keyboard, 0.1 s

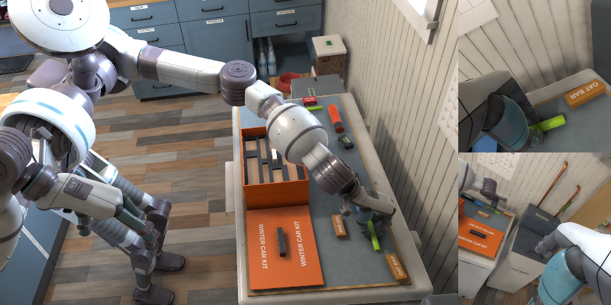R -300 601 427, 0 100 -1, 98 0 -19, 119, tips 21 -14 152, 30 130 154, 6 130 155. L 297 989 638, 2 99 -14, -99 0 -10, 2, tips 21 -40 154, 24 -71 155, 9 -54 91. Base. Camera 1018, -9 69 72, 99 13 0

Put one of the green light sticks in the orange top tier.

L> r5 x2 middle 0 0 -2
